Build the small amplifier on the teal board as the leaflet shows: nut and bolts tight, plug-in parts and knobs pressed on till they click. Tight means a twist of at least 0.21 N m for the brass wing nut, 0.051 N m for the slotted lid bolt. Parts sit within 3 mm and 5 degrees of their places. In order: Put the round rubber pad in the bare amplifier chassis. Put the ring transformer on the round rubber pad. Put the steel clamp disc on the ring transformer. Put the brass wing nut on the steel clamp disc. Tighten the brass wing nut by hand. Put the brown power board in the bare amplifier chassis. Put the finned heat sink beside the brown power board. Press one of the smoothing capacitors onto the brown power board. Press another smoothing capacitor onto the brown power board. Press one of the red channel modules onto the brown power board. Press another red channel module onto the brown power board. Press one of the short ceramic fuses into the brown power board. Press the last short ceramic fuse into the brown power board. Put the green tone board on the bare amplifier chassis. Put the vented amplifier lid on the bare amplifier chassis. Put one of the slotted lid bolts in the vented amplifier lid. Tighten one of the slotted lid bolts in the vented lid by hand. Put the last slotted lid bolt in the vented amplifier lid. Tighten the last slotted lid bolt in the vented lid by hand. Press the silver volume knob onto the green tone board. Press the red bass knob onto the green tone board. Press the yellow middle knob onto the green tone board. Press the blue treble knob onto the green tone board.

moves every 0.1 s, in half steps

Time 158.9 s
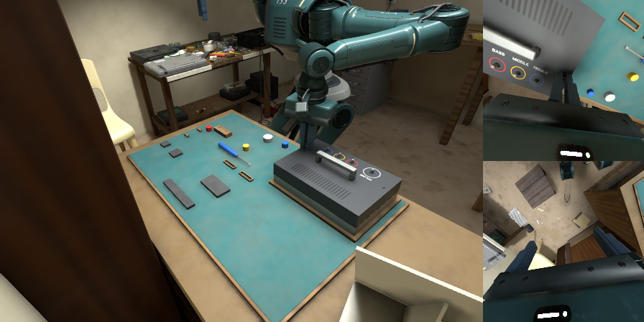C536 R461548565500600501525501403110e485505634 L539602398500600500428500570006e611540416

L500500500498616500500
L500498500498614500500e500504500
L500498500498616498500
L500498500500616498500
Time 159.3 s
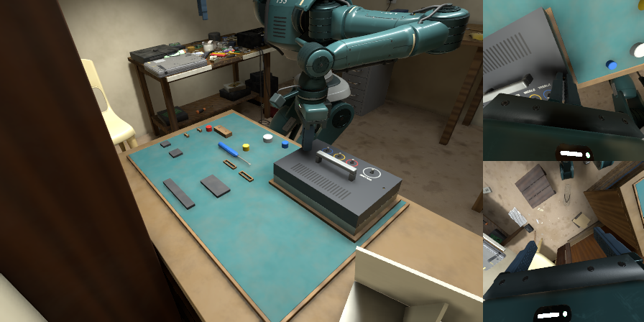C536 R461548565500600501525501403110e485505634 L539602398500600500493500600006e611540416

L500498500500616500500e500502500
L500498500500614500500
L500498500498614500500
L500498500498614500500e498498500
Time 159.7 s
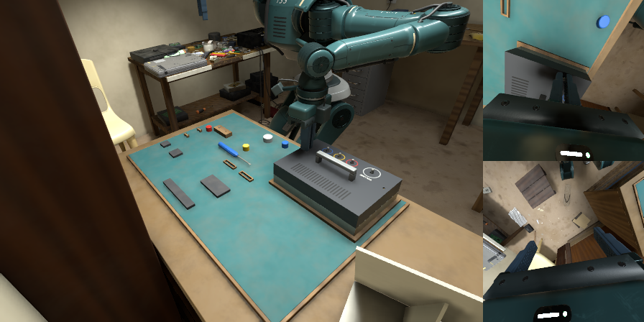C536 R461548565500600501525501403110e485505634 L539602398500600500569500572006e611540416

L500498500498614500500
L500498500500616500500e500504500
L500498500500614498500
L500498500498616500500e500502500
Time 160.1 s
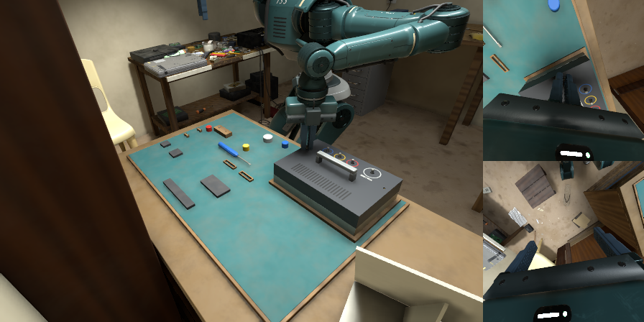C536 R461548565500600501525501403110e485505634 L539602398500600500599500488006e611540416

L500498500498614500500
L500498500498616500500e498500500
L500498500498618500500
L500498500498610500500e498502500
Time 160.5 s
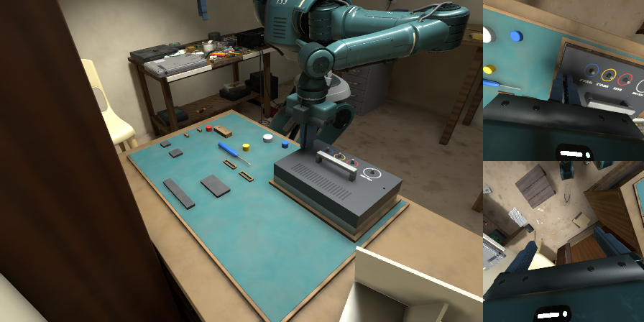C536 R461548565500600501525501403110e485505634 L539602398500600500566500425006e611540416

L500498500500570500500
L500498500500526500500
hold
hold
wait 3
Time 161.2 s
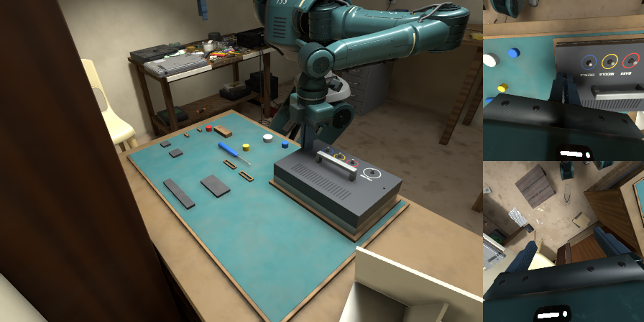C536 R461548565500600501525501403110e485505634 L539602398500600500539500408006e611540416

hold
L500496502
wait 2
L500496500500454500510
L500496500500408500505e502504500
L500498502500388500500
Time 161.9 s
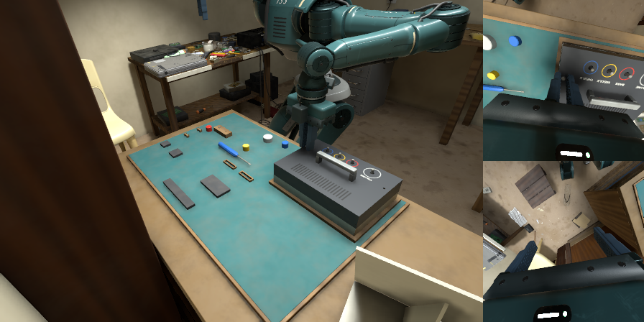C536 R461548565500600501525501403110e485505634 L539602398500600500566500425013e611540416

L500500500502386502500
L500502500502384502500e498500500
L500500500500384500500
L500500500500384500500e502504500
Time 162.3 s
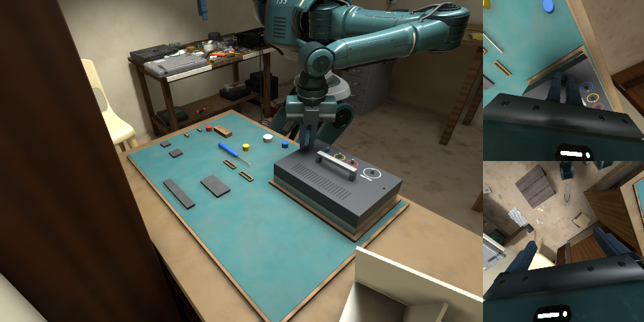C536 R461548565500600501525501403110e485505634 L539602398500600500599500488011e611540416

L500500500502386500500
L500500500502386502500e504504502
L500500500500386500500
L500500500500386500500e502504500
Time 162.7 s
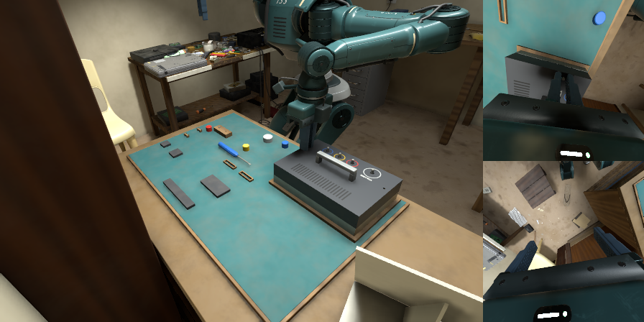C536 R461548565500600501525501403110e485505634 L539602398500600500568500574011e611540416

L500500500500386500500
L500500500500384502500
L500500500500386502500e504504502
L502500500502386500500
